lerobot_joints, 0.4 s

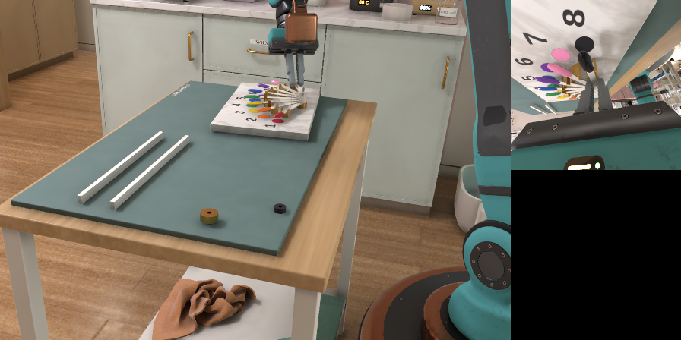R joints 40 15 104 13 96 -160, 542 -333 793, -28 53 -80, -89 -46 0, 9. Camera 254 881 1138, 27 -87 -42, -95 -31 4
{"j1.pos": 39.7, "j2.pos": 15.4, "j3.pos": 103.5, "j4.pos": 13.4, "j5.pos": 95.6, "j6.pos": -160.1, "grip.pos": 8}

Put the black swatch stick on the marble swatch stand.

{"j1.pos": 39.7, "j2.pos": 15.6, "j3.pos": 103.8, "j4.pos": 13.4, "j5.pos": 95.0, "j6.pos": -160.2, "grip.pos": 6}
